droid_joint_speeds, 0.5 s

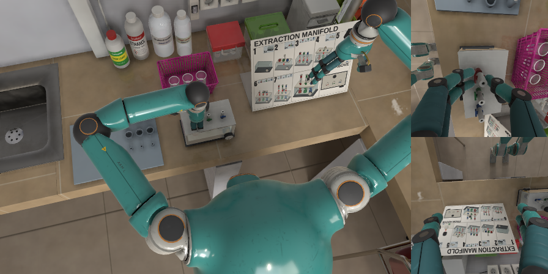R joints 133 94 -75 103 121 -115 -45, 386 -334 386, 0 1 -100, 0 100 1, 126, tips 0 -75 146, 12 74 147, -12 74 147. L joints 112 56 -77 117 -90 86 82, 449 85 156, 18 2 -98, 98 -6 17, 16, tips 0 17 146, 12 -17 147, -12 -16 147. Torso joints 434. Base. Camera -47 169 1156, 38 -10 -92, -23 -97 1

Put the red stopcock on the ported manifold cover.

[0.00, 0.00, 0.00, 0.00, 0.00, 0.00, 0.00, 0.00, 0.000, 0.000, 0.000, 0.000, 0.000, 0.000, 0.000, 0.000, 0.000, -0.03, -0.01, -0.02, 0.02, -0.06, -0.02, 0.00, 0.99, 0.000, 0.000, 0.000, 0.000, 0.000, 0.000, 0.000, 0.000, 0.000, 0.000, 0.000, 0.000, 0.000]
